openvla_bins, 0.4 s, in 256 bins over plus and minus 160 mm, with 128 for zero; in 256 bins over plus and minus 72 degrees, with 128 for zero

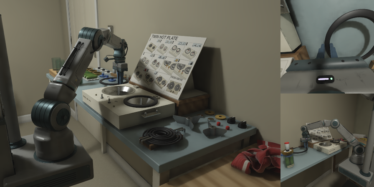R -123 -73 1471, 0 96 28, -54 -24 81, 16. Base. Camera 412, 0 -96 -29

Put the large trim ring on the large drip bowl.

106 106 63 128 128 128 1 128 128 128
